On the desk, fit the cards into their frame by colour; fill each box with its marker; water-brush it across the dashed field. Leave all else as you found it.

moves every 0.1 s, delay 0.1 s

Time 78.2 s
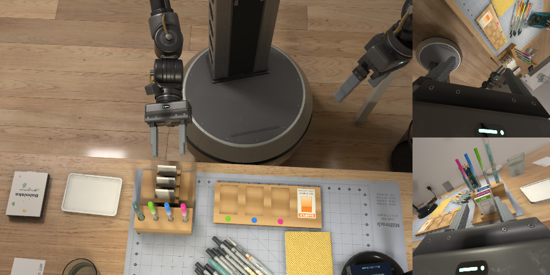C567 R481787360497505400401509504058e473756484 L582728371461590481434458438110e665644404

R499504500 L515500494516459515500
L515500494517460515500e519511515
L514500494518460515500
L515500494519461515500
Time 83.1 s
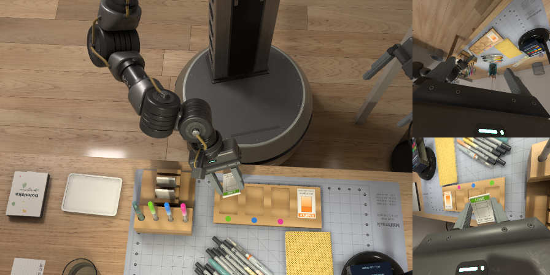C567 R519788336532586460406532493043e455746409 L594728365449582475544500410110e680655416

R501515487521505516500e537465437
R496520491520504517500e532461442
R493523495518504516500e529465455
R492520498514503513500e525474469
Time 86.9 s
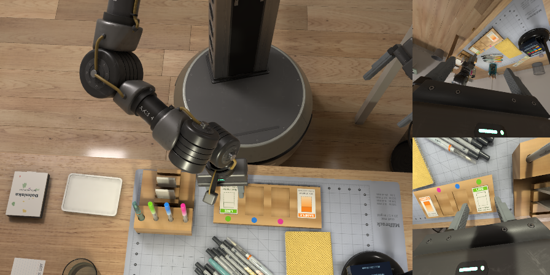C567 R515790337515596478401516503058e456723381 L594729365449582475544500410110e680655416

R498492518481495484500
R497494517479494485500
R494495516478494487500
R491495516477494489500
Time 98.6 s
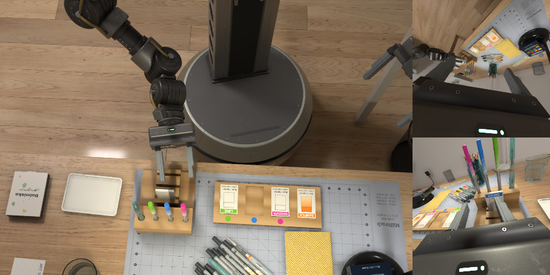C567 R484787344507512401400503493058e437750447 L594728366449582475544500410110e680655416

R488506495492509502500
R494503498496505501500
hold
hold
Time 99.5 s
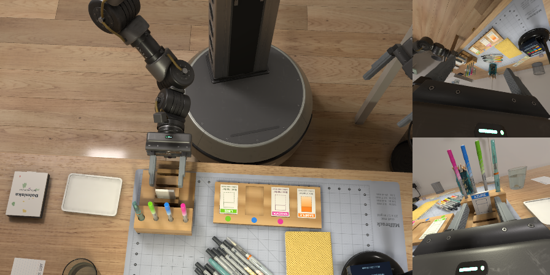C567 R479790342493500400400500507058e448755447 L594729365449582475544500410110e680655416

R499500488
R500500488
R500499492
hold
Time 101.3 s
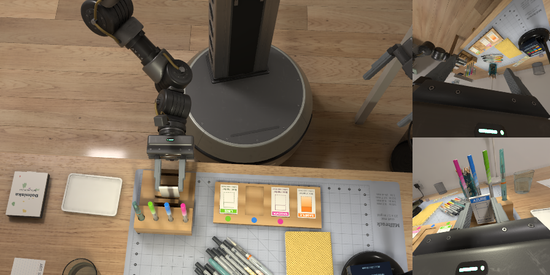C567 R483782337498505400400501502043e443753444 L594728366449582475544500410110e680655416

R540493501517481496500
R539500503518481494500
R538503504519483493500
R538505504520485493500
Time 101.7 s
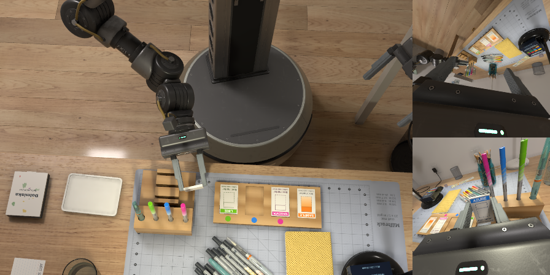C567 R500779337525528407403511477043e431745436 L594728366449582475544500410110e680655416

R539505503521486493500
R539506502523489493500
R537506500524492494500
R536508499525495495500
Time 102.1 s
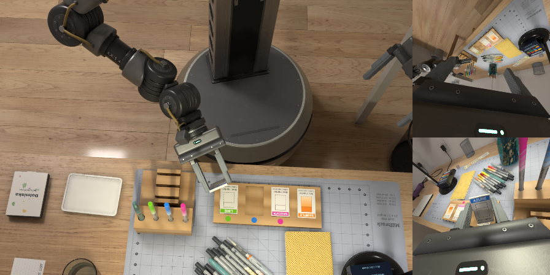C567 R512781338541545421409525468043e429742427 L594728366449582475544500410110e680655416

R534509497526498498500
R531510495526501501500
R527510492525504505500
R522511491524506508500
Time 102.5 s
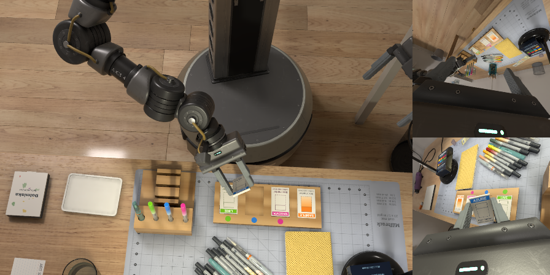C567 R526784337546566440411539475043e437739411 L594728366449582475544500410110e680655416

R519511491523506511500
R515511492522506513500
R513511492521506515500
R507515494520505516500
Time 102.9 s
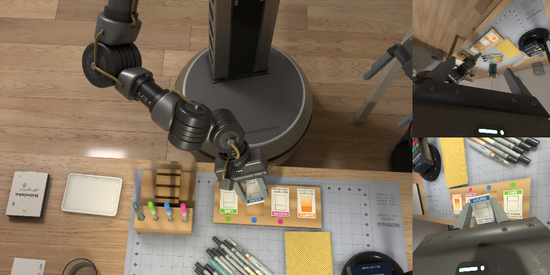C567 R533788333533586460406533493043e456736394 L594728365449582475544500410110e680655416

R501520496520504517500
R495523499518503516500
R494520499514502513500
R494514500508501508500
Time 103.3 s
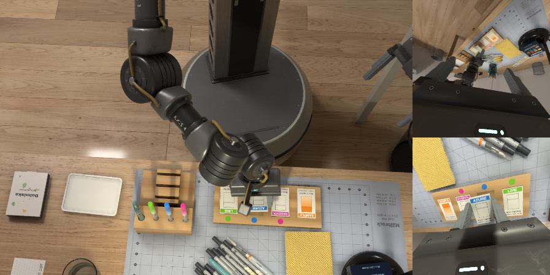C567 R534796331510599486401511506043e482725379 L594729365449582475544500410110e680655416

R496506501504501504500
R498502501
R499500500500500500500
hold
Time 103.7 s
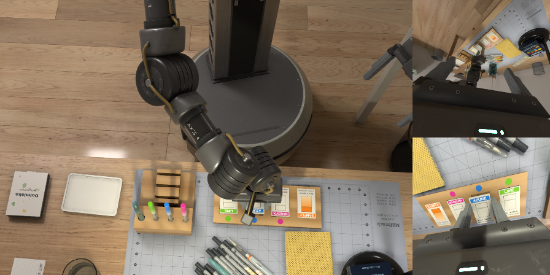C567 R533799331504600492400505508043e485723378 L594728366449582475544500410110e680655416

R500500500
hold
hold
R500502500
R500504500
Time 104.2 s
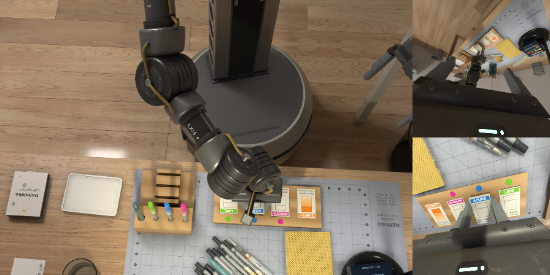C567 R533799331505599491400505507043e485724378 L594728366449582475544500410110e680655416

R500507500
R500507500
R500505501
R500503502500500501500
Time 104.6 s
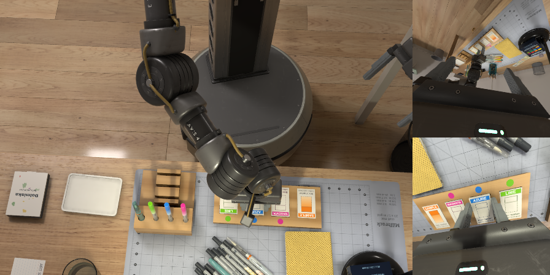C567 R533802331505600491400505507043e485724378 L594729365449582475544500410110e680655416

R499502502500500503500
R499501501501500505500
R500501500502500504500
R501502500503500502500
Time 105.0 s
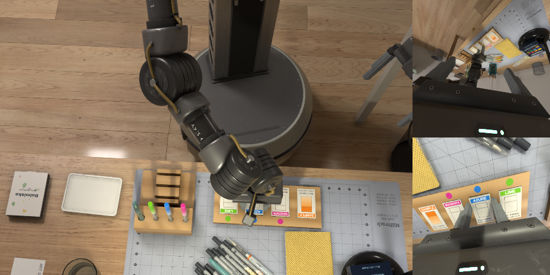C567 R533802331500600492400501507043e487724378 L594728366449582475544500410110e680655416

hold
hold
hold
R499500500500500500515 L500500500500500500460
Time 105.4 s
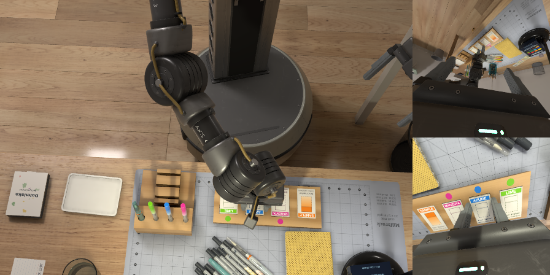C567 R533803331500600494400500507043e490722377 L594728366449582475544500410110e680655416

L500500500500500500460
L500500500500500500460
R500500500 L500500500500500500460
L500500500500500500461
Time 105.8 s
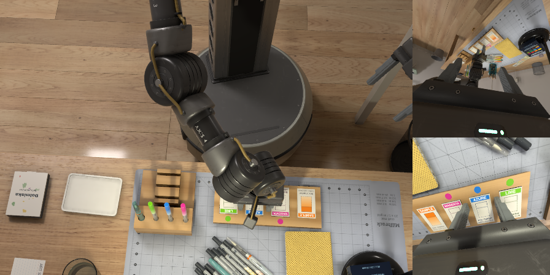C567 R533803331500600494400500507058e489722377 L594729365449582475544500410070e680655416

hold
hold
hold
R500499500
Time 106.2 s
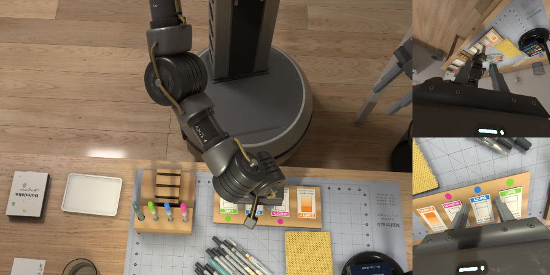C567 R533803331499600494400500507058e489722377 L594729365449582475544500410044e680655416

R500493500
R500486501499500499500
R498476503495499495500
R496470507490499491500e457512507
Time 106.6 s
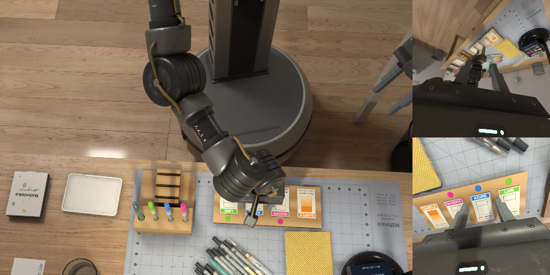C567 R533798332502600492400502507058e486723377 L594729365449582475544500410044e680655416

R493468509486498487500e440513511
R493471511483497484500e432509513 L498499501
R494479510482496484500e431509519
R496485509482494484500
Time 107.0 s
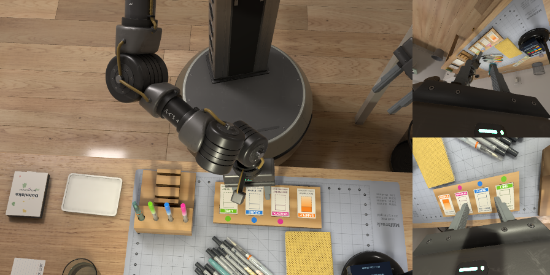C567 R531787335520594471402521501058e462727383 L594729366449582475544500410044e680655416

R496489507481493485500
R494489505479493486500
R491489504478494488500
R488488503477494491500 L499500500
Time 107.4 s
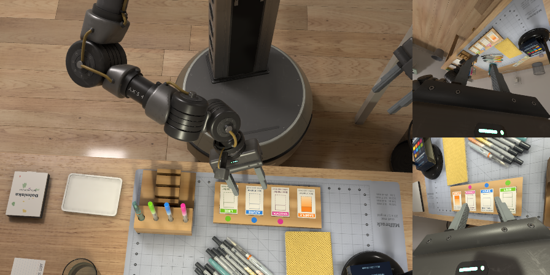C567 R529783337538578451408535485058e442732397 L594728366449582475544500410044e680655416

R484488501476495494500 L494501496
R480489499475497497500 L486502491e489498487
R476491496474500500500 L472503482e475498474
R472492493474503502500 L459505475e465501465
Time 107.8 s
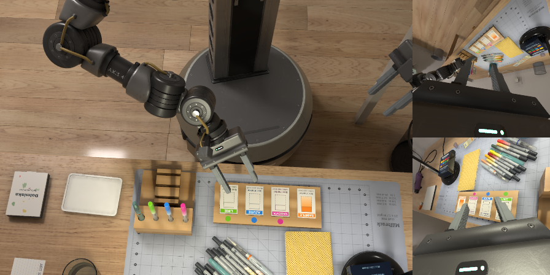C567 R522778337544558431410532470058e430734411 L589729362449582475544500410044e675654411

R469494491475507505500 L450506470e458505461
R466495489476510506500 L448506469e453505462
R467496489478513507500 L449506469e450505465
R467495489479515507500 L450505469e450506469
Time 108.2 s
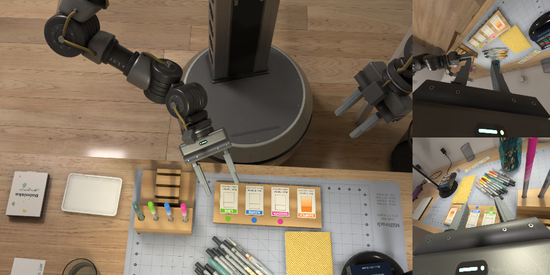C567 R510776334532537413405516472058e430740421 L569732351449582475544500410044e657656397

R467497489480516507500 L450506470e450506473
R467499489480517506500 L451507472e448506476
R469504488481519505500 L452510479
R472509488482519504500 L457513488
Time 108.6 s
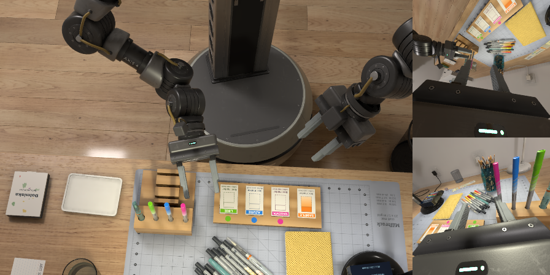C567 R498775330510515402401504490058e440748427 L550734341449582475544500410044e638659388

R478510490485516503500 L466514496
R485508493489512502500 L477511499
R492504496494507501500 L488506501
R497502499
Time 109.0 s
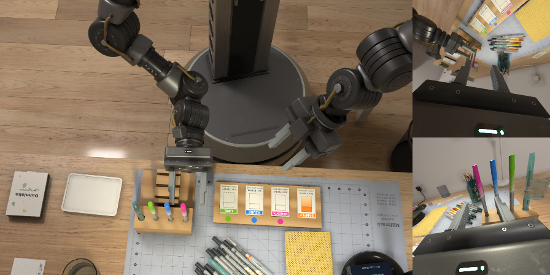C567 R492779327494501400400500506058e450753429 L540739340449582475544500410044e629662385

hold
hold
R500500500
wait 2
R500499500500500500464
hold
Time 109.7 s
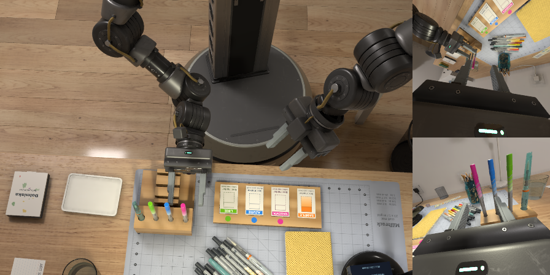C567 R491779327493500400400500507058e452753429 L540739340449582475544500410044e628663385

hold
hold
hold
hold
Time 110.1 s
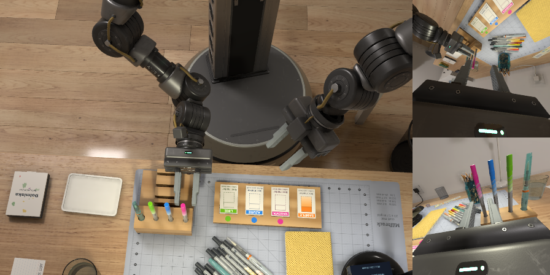C567 R491779327493500400400500507023e452753429 L540739340449582475544500410044e628663385

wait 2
R500500498
R499500494
R499500487
R499500481
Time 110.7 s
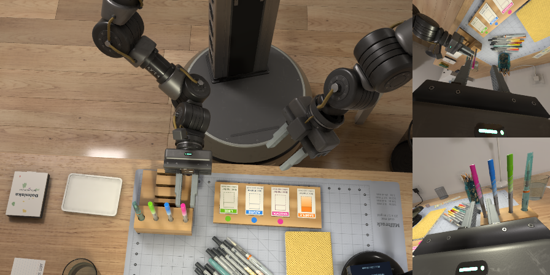C567 R491779326493500400400500507022e452753428 L540739340449582475544500410044e628663385

R499500479500501501500
R499501483
R499500489
hold
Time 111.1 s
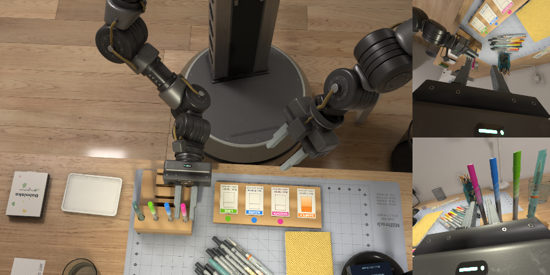C567 R490779318492500400400500508022e455752423 L540739340449582475544500410044e628663385

hold
hold
R501500500500500500478
hold
hold
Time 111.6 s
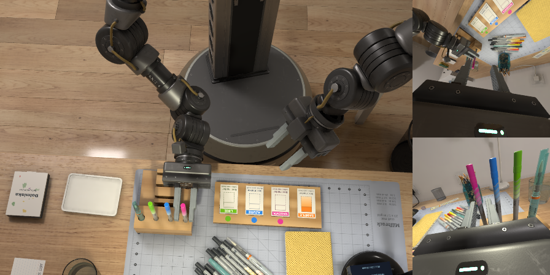C567 R490779318492500400400500508022e455752423 L540739340449582475544500410044e628663385

hold
hold
hold
R500496500
R500489500
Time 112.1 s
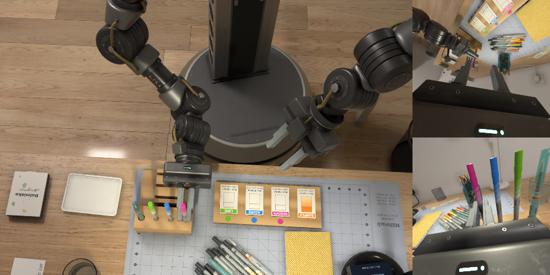C567 R490779318492500400400500508009e455752423 L540739340449582475544500410044e628663385

R500479501
R500470501
R500466504
R500467508
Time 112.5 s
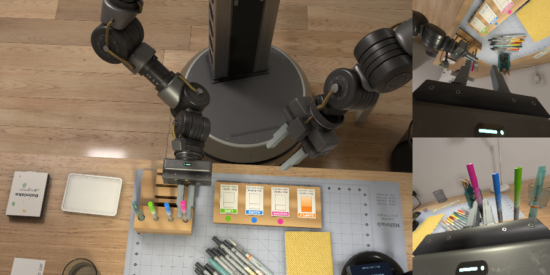C567 R490770318492500400400500508009e450751423 L540739340449582475544500410044e628663385

R503476518500499500500
R508486529500497500500
R519495531499493500500
R533499524499488500500
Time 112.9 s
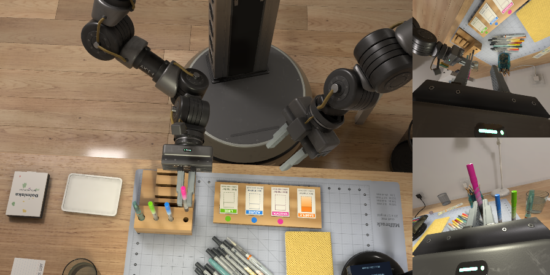C567 R493762326495501400400499505009e446750427 L540739340449582475544500410044e628663385

R545500515499483500500e495497496
R551502510500480500500 L500500499
R553501509500478500500
R552502510501479500500
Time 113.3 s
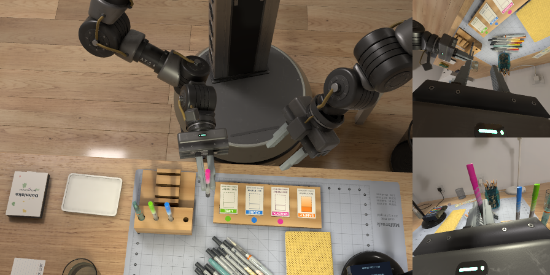C567 R507762331513499401401499487009e445750426 L540739340449582475544500410044e628663385

R552501511500479500500
R553501511500478500500
R551500510500479500500
R546498509501481500500
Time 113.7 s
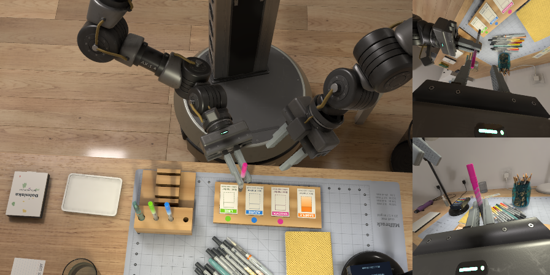C567 R527763335540499408408500460009e445748421 L540739340449582475544500410044e628663385

R536491507500485500500
R522482505500490500500
R509478503
R502479501
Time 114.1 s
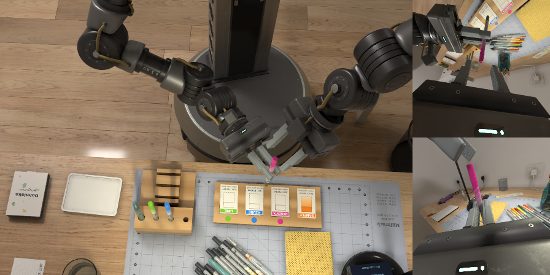C567 R542759337558500419419500442009e444745414 L540739340449582475544500410044e628663385

R500486500
hold
hold
hold
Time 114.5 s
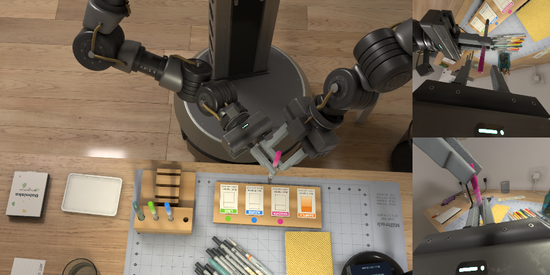C567 R542754337558500419419500442009e444744414 L540739340449582475544500410044e628663385

L500500500500501500460
L500500500500501500460
L500500501500500500460
L500500501
